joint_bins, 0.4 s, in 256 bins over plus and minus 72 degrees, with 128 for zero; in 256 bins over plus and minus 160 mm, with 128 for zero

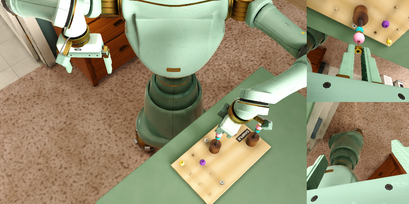R joints 141 50 -98 105 -107 135 -172, 407 -245 350, 0 0 -100, 0 -100 0, 110. L joints 100 41 -82 94 142 -110 -30, 498 158 171, -12 -26 -96, 86 -50 2, 13. Torso joints 298. Camera 945 10 1020, -53 -7 -84, -6 100 -5

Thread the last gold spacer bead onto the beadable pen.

128 128 128 128 128 128 128 255 125 128 128 129 124 131 126 1 128
